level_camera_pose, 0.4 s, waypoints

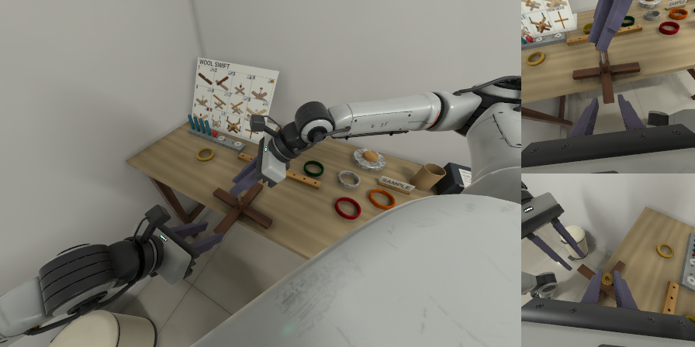R -66 372 304, -64 77 5, 7 0 100, 26. L -132 440 200, 36 75 56, 84 0 -54, 46. Base. Head -32 47. Camera 489, 0 73 68, 100 0 0
R484593326436577505507500600026 L467610300536575556584500446046 B500500500 E500500

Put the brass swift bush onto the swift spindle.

R484599326436577505507500600023 L467610300536574557584500447046 E501500
